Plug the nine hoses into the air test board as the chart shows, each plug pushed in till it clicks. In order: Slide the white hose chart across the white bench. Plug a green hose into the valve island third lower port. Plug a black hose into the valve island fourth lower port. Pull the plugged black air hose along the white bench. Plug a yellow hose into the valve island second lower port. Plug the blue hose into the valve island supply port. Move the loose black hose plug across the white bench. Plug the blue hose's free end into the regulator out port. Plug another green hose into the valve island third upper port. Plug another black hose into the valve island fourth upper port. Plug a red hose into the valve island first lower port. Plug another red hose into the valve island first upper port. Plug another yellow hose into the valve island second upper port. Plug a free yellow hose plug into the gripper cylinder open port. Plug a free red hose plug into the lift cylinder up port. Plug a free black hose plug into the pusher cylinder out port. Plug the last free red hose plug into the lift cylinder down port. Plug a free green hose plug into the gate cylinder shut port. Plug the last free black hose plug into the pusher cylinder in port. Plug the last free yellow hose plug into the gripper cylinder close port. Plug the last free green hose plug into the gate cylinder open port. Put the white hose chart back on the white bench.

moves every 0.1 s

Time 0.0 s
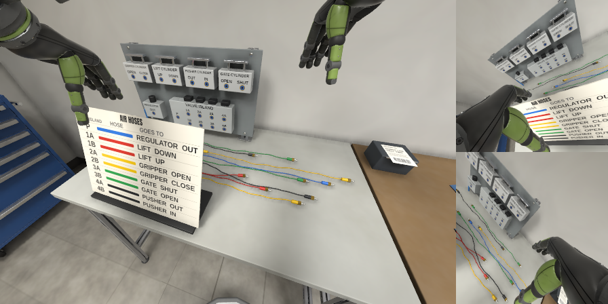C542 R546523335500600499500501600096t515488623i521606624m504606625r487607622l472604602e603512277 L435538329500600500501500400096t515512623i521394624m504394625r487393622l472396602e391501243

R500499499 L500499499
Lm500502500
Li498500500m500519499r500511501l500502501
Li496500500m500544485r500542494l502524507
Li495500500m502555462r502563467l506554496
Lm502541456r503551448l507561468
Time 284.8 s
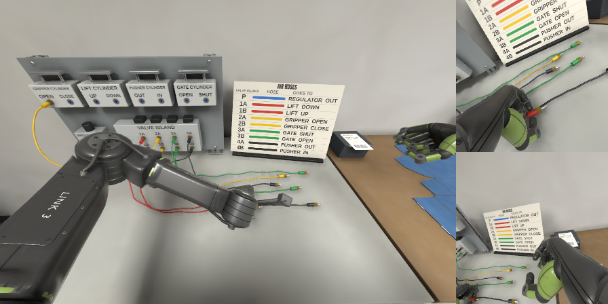C541 R607566325422561514517500598015t517525606i517568607m506543574r490540566l479539559e633564224 L521627321521598501501500400005t518468606i519440606m507457573r490460565l479461559e438558311

Lt501487494i501511496m500500498r500499498l500500498
Lt502478487i503519490m500500497r500500497
Lt503479487i504519489m500500497l501500497
Li504519488m500500497r500500497l501499498
Lt502480488m500500497l501499498
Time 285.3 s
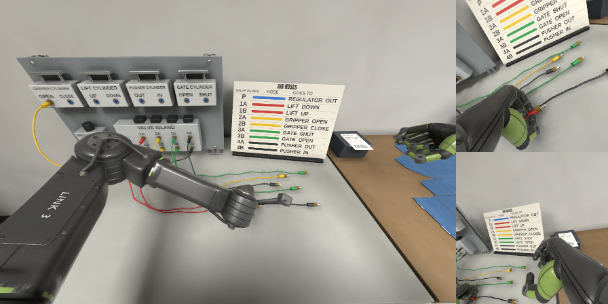C541 R607566324422561514517500598015t517525606i517568607m506543574r490540566l479539559e633564224 L521627321521598501501501400000t519463605i519442607m507457569r491460562l479460556e438558310

Li504520487m500500497r500500497l500500498
Lt502480487m500500497r499500497l500500498
hold
Lm500500497r500499497l500499498
L499501499
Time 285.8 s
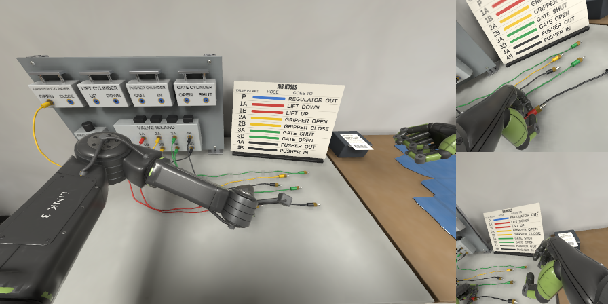C541 R607566325422561514517500598015t517525606i517568607m506543574r490540566l479539559e633564224 L521627321521598501501501400000t519463605i519442607m507457565r490459558l479459553e438558311

L499499499
L499494499499500500500t502479486m500499498r499499499l500499499
L499484499499498500500
L498472499499496500500i505521485m500499499r499499499l500499499
L493460500499492499500
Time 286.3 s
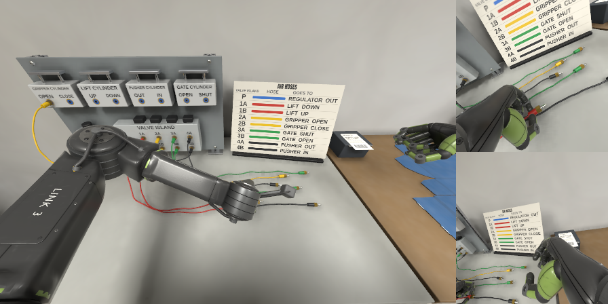C542 R607566324422561514517500598015t517525606i517568607m506543574r490540566l479539559e633564223 L520618321521598500505499400000t519463605i518442607m507455563r490458556l478458551e438554310

L486454501498489498500
L476452504498487498500
L468452506498486498500
L461453507498486498500
L458455507498486498500
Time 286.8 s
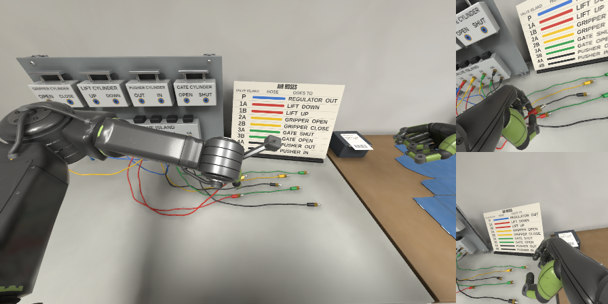C542 R607566324422561514517500599015t517525606i517568607m506543574r490540566l479539559e633564223 L505593324525597503530495405000t519463605i518442607m507455563r490458556l478458551e426541307

L457456507498486498500
L456456507498486497500
L456455508499486497500
L457456508499486498500
L457456507499486498500e475482478
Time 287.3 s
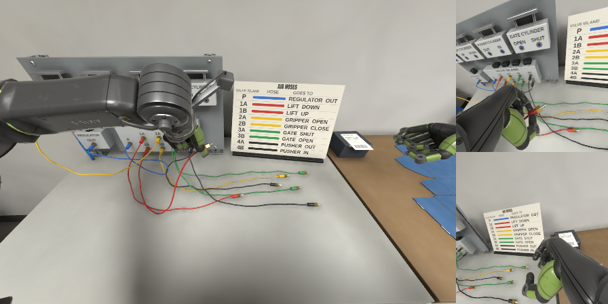C542 R607566324422561514517500599015t517525606i517568607m506543574r490540566l479539559e633564223 L482569329529595507554490416000t519463605i518443607m507455563r490458556l478458551e407531296

L457456507499486498500e477476473
L457456507499486497500e480476472
L456458507499486497500e482478471
L454465508499486497500e482483472
L450474509500486497500e482489473
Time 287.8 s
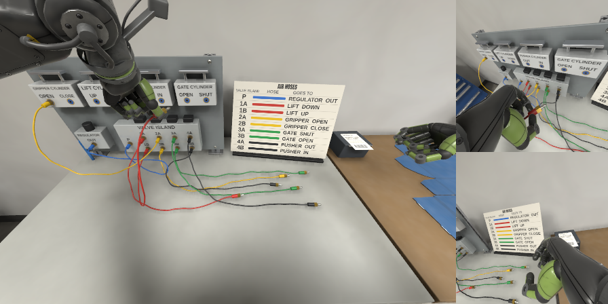C541 R608566325422561514517500598015t517525606i517568607m506543574r490540566l479539559e633564224 L458548335532594514574485434000t519463605i518443607m507455563r490458556l478458551e395520281

L446485510500485497500e480499477
L442494511500485498500e479509481
L440500511501486498500e479514483
L440502511501486497500e480516483
L440503511501486497500e483515485
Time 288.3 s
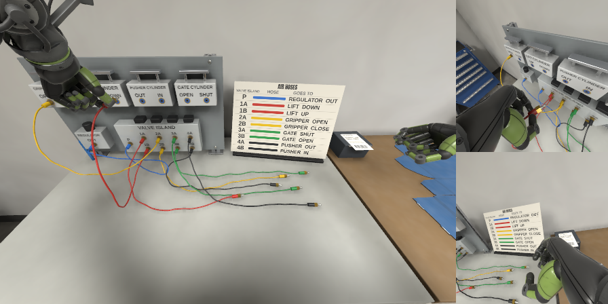C541 R608566324422561514517500598015t517525606i517568607m506543574r490540566l479539559e634564223 L426546342532592523588480456000t519463605i518442607m507455563r490458556l478458551e384525270

L440503511501486498500e486513486
L441503511501485498500
L446504512501485497500
L455508514501486497500
L467512517502486498500
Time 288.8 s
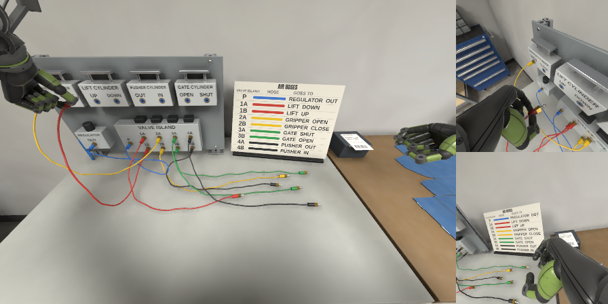C541 R608566325422561514517500598015t517525606i517568607m506543574r490540566l479539559e634564224 L398549350530590532595476481000t519463605i518442607m507455563r490458556l478458551e378531265

L482516520502485498500
L494517521502486498500
L499516519501488498500
L500513514501491499500
L499506507
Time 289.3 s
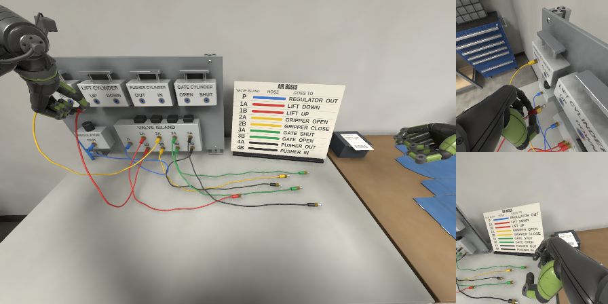C542 R608566324422561514517500598015t517525606i517568607m506543574r490540566l479539559e633564223 L395558359524588540596473501000t519463605i518442607m507455563r490458556l478458551e381532272

hold
hold
L500499498
hold
hold
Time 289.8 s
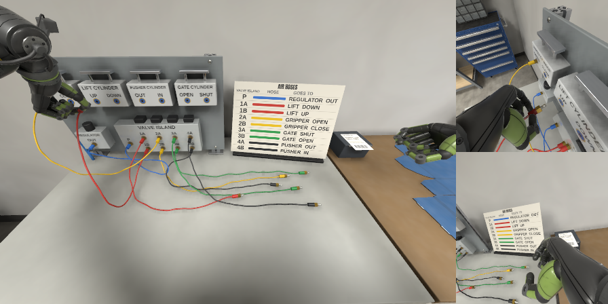C542 R608566324422561514517500598015t517525606i517568607m506543574r490540566l479539559e634564223 L395557360524588540596473501000t519463605i518442607m507455563r490458556l478458551e382532272

hold
L500501502
L501503506
L502504509
L502505510
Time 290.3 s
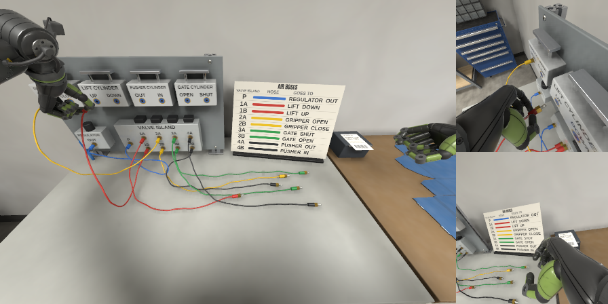C542 R608566324422561514517500598015t517525606i517568607m506543574r490540566l479539559e634564223 L396559363524588540596473501000t519463605i518442607m507455563r490458556l478458551e383532274

L502505510
L502504509
L500502508
L499500507
L499499507
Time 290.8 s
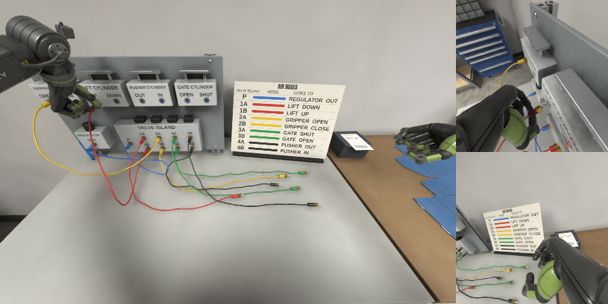C542 R608566324422561514517500598015t517525606i517568607m506543574r490540566l479539559e634564223 L397561368524588540596473501000t519463605i518442607m507455563r490458556l478458551e386532278

L499499506
L499498504
L499497502
L498495502
L497493502
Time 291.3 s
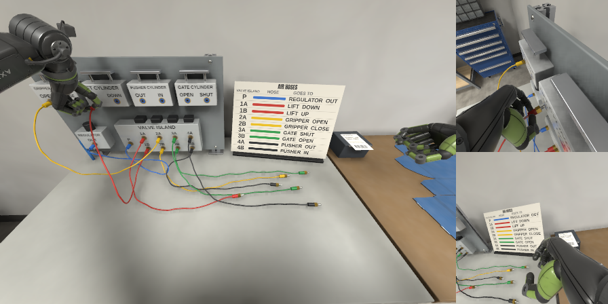C541 R608566325422561514517500598015t517525606i517568607m506543574r490540566l479539559e634564224 L396560370524588540596473501000t518462605i518442608m507455563r490458556l478458551e387532280

L498493502
L499495503
hold
hold
L500497502501500500500
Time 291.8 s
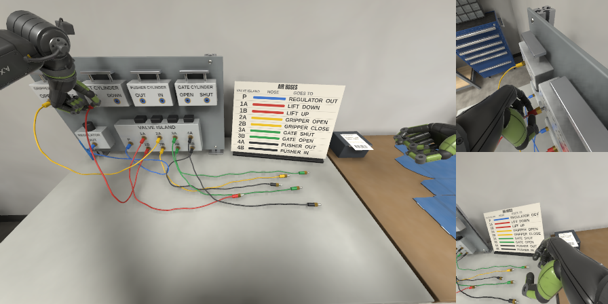C541 R608566325422561514517500598015t517525606i517568607m506543574r490540566l479539559e634564224 L395559370524588540596473501000t517462606i518442608m507455563r490458556l478458551e388532280

hold
hold
hold
hold
L501497504
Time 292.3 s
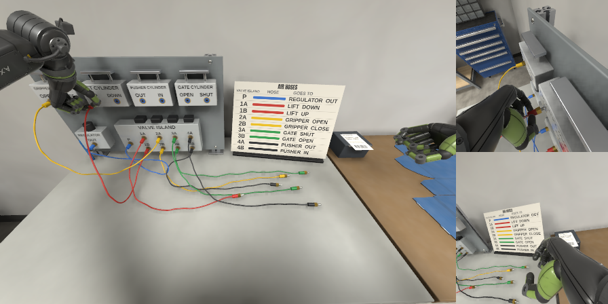C541 R608566325422561514517500598015t517525606i517568607m506543574r490540566l479539559e634564224 L395559370524588540596473501000t517462606i518442608m507455563r490458556l478458551e388532280

L503496507
L503496509
L504496511
L505497512
L506497513
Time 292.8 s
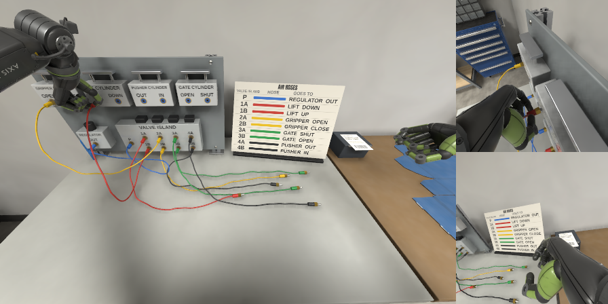C541 R608566325422561514517500598015t517525606i517568607m506543574r490540566l479539559e634564225 L396559373524588540596473502000t516462605i518442608m507455563r490458556l478458551e391531284

L506497512
hold
hold
hold
L504498505
L503498503
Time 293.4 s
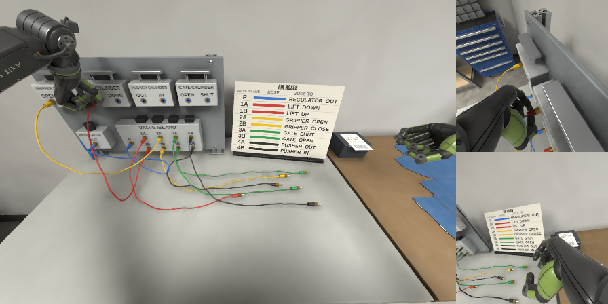C541 R608566325422561514517500598015t517525606i517568607m506543574r490540566l479539559e634564225 L396558374524588540596473502000t516462605i518441608m507455563r490458556l478458551e391531284

L502499500
L502499498
hold
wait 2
L500499499500500500500
hold
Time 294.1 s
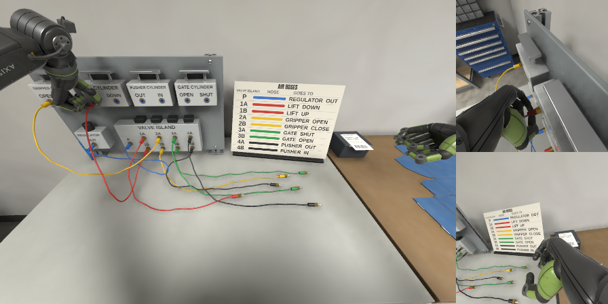C542 R608566324422561514517500598015t517525606i517568607m506543574r490540566l479539559e634564223 L396559372524588540596473501000t517462605i518442608m507455563r490458556l478458551e390531282

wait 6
Lt502485491i504516490r500499500
Lt500495498i501505498r500499500
Lt500501500i500499500r500501500
Lt500504500i500497500r500501500
Lt500506500i499495499m500500501
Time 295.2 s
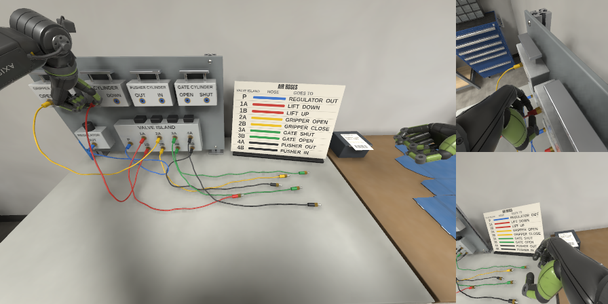C542 R608566324422561514517500598015t517525606i517568607m506543574r490540566l479539559e634564223 L396558372524588540596473501003t517465606i518439608m507455563r490458556l478458551e390531282

Lt500512500i499490499m500501505r500501502l500500503
Lt500509501i499491499m500500506r500501506l501502505
Lt500505501i499496500m500500506r500501505l501502506
Lm500500506l500501503
L499495498m500501505r500500502l500500502
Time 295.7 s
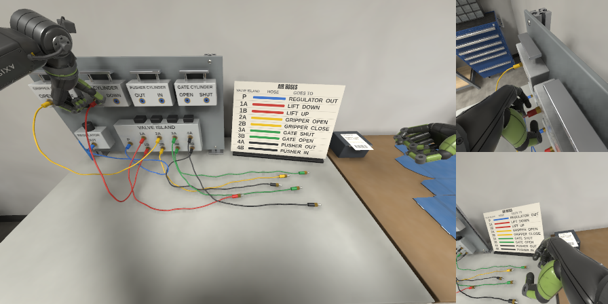C542 R608566324422561514517500598015t517525606i517568607m506543574r490540566l479539559e634564223 L396558372524588540596473501016t517474607i517431608m507456572r490460562l478460557e389531282

L499491496500501500500i500501500r500500502l500500502
L498484489501503500500r500500502
L498480480501505500500r500500502
L504478470500509501500r500500502l500501501
L513479465500512502500r500500502
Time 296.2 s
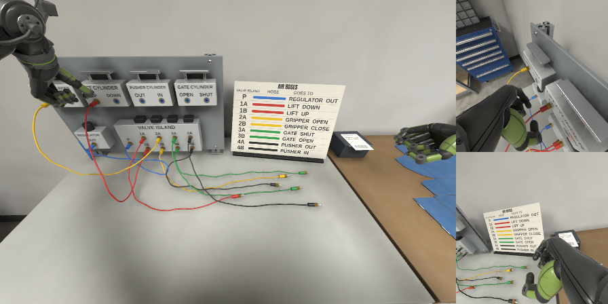C542 R608566324422561514517500599015t517525606i517568607m506543574r490540566l479539559e634564223 L397549362527588538596474491015t517474607i517432608m507457574r490460565l478460559e385529275

L526484468500513502500l501501501
L539490472500514503500
L549495477500514503500
L555496480500514502500
L557498481500515502500e508490505
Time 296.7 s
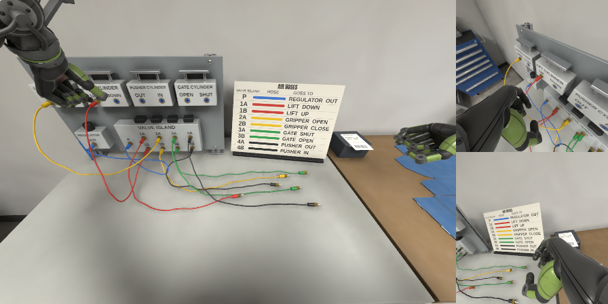C542 R608566324422561514517500598015t517525606i517568607m506543574r490540566l479539559e634564224 L421545348532589532592479466015t517474607i517432608m507457574r490460566l479461560e383528271

L557498481500515502500e510488506
L556498480500515502500
L555497480500514502500
L555497480501514502500
L555499481501515501500
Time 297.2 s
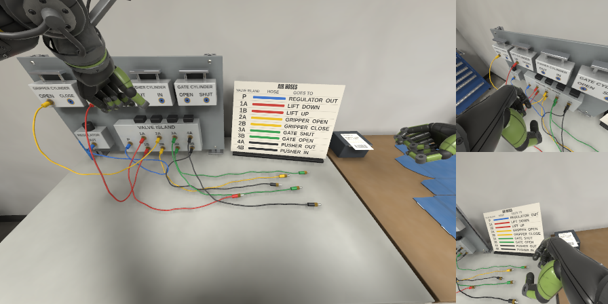C541 R608566325422561514517500598015t517525606i517568607m506543574r490540566l479539559e633564224 L452544337535591524580484442015t517474607i517432608m507457574r490460566l479461560e390521276

L554502481501515501500e521487514
L553506481501514501500e523487514
L550514482501514501500e523491515
L548522483501515502500
L545528484502515502500
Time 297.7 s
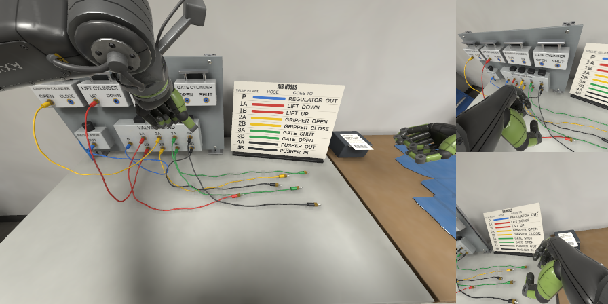C541 R608566325422561514517500598015t517525606i517568607m506543574r490540566l479539559e633564224 L481552327537592516562489422015t517474607i517432608m507457574r490460566l479461560e402516285

L544532485502514501500
L544534485501514501500
L544534484502514501500
L544534484502514501500
L545534484502514500500e538507519
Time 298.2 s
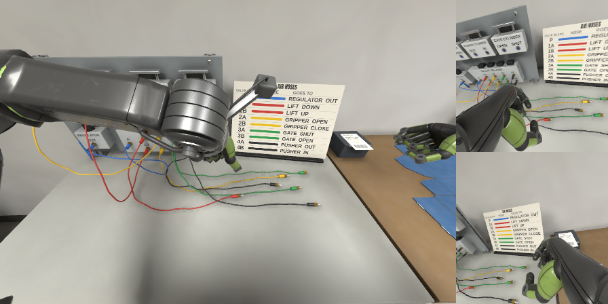C542 R607566324422561514517500598015t517525606i517568607m506543574r490540566l479539559e633564224 L506571318538592509539493408015t517474607i517432608m507457574r490460566l479461560e419519296

L545534484502515500500
L544534484502515501500
L544534484502514501500
L544533485503514500500
L544533485503514500500
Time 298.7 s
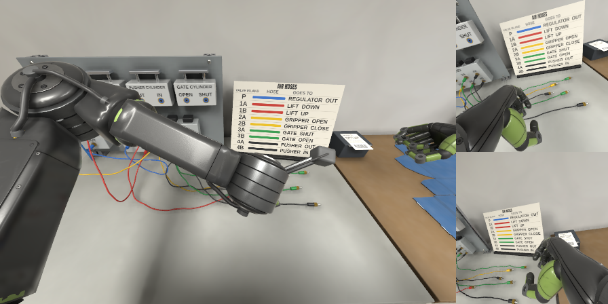C542 R607566324422561514517500598015t517525606i517568607m506543574r490540566l479539559e633564224 L531591309538593502513497401015t517474607i517432608m507457574r490460566l479461560e442526304

L542532486502513500500e542528509
L537528487502511500500e533538510
L528522490502509499500e524540508
L515511495502505499500e513525504
hold
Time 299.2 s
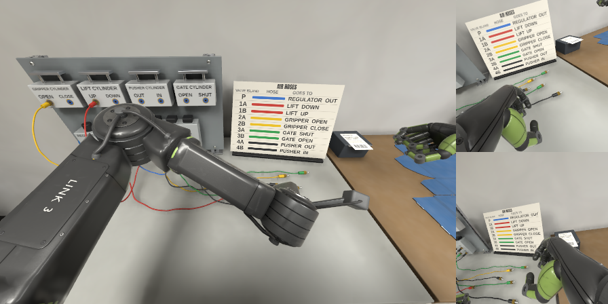C542 R607566324422561514517500598015t517525606i517568607m506543574r490540566l479539559e633564223 L546602303538593499496500400015t517474607i517432608m507457574r490460566l479461560e457542308

hold
L498499499500500500500
B500499500
B500491500
B501479500
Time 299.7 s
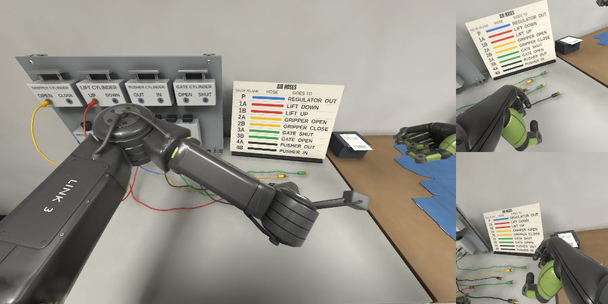C541 R608566324423562514517500599015t517525606i517568607m506543574r490540566l479539559e634564223 L546602304538592499496500400015t517474607i517432608m507457574r490460566l479461560e458543308

B501468500
B501460500
B501458500
B501462500
B501472500
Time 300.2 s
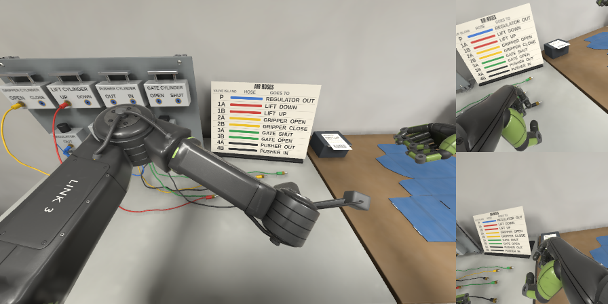C542 R607567325422561514517500598015t517525606i517568607m506543574r490540566l479539559e629564223 L545603303537593499496500400015t517474607i517432608m507457574r490460566l479461560e454543308

B501486500
hold
hold
hold
hold
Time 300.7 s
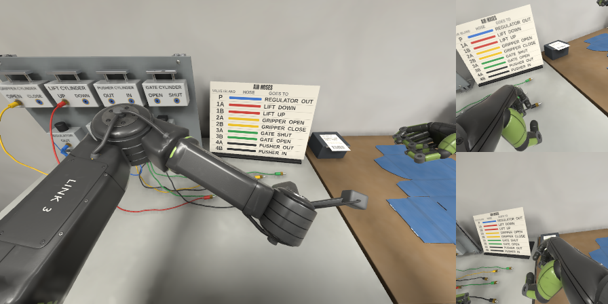C542 R607566324423562514517500599015t517525606i517568607m506543574r490540566l479539559e634564224 L546602304538593499496500400015t517474607i517432608m507457574r490460566l479461560e458542309

hold
hold
hold
L497498500
hold
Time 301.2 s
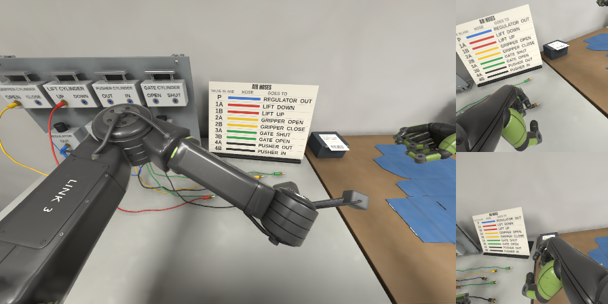C542 R607566324422561514517500598015t517525606i517568607m506543574r490540566l479539559e633564224 L546602304538593499496500400015t517474607i517432608m507457574r490460566l479461560e457542308

hold
L500501501
L499504503e499510502
L498508507e498520503
L497511512e494526504
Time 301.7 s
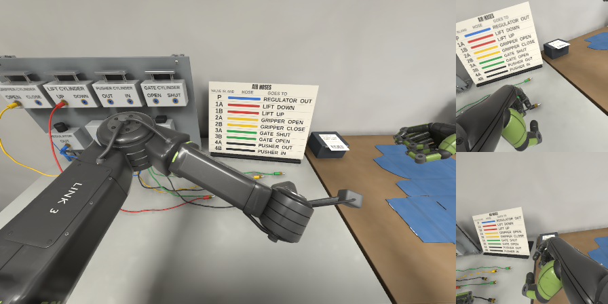C541 R607566325422561514517500598015t517525606i517568607m506543574r490540566l479539559e633564224 L546605306537593499496500400015t517474607i517432608m507457574r490460566l479461560e456547309

L498515515e494527503
L498517517500499500500e495529502
L498518517e493532501
L498518518e492529500
L497517516e494522499
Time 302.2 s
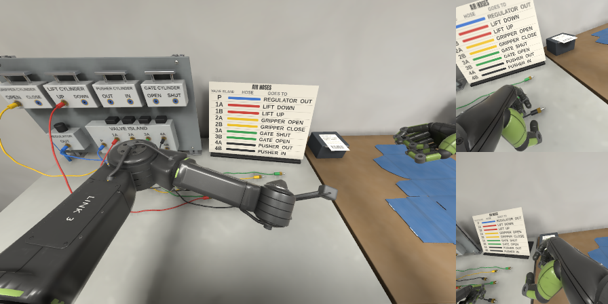C542 R607566325422561514517500598015t517525606i517568607m506543574r490540566l479539559e633564224 L545615316537593499497500400015t517474607i517432608m507457574r490460566l479461560e452562310

L497515513e496515499
L499508508
L499503503
hold
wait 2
L499499500
